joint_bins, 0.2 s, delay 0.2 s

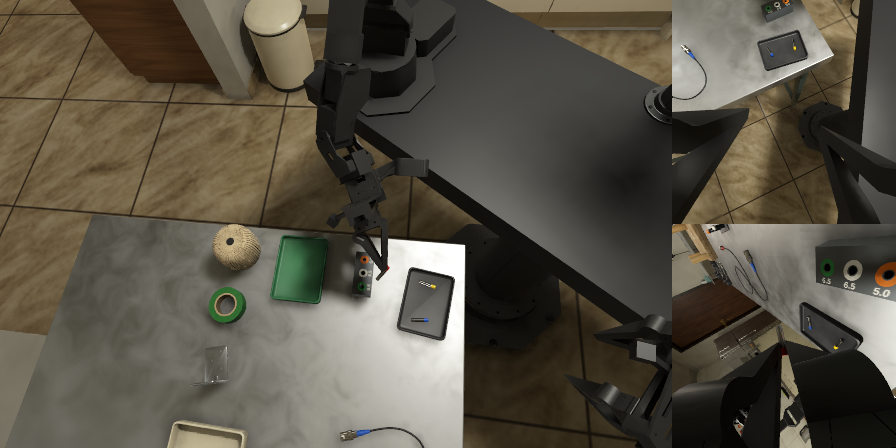R joints 26 7 135 -64 -38 -39, 391 -186 99, 39 80 -46, -40 -30 -87, 5. L joints 49 7 101 19 47 124, 335 86 163, 11 -48 -87, -99 4 -15, 66. Camera 513 -80 676, -19 -33 -92, -68 72 -12

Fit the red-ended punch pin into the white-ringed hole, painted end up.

131 124 136 157 132 148 3 128 128 128 128 128 128 255
